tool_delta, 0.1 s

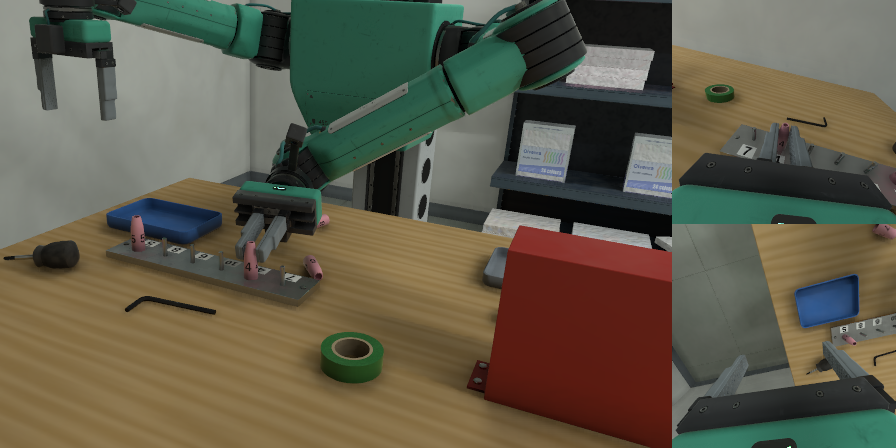R -368 161 876, 0 100 0, 89 0 -46, 110. L -88 292 682, -24 26 -94, -97 0 24, 16. Camera 1137, 2 35 94, 100 -5 0

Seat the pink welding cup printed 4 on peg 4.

R500500500 L499500500500500500484
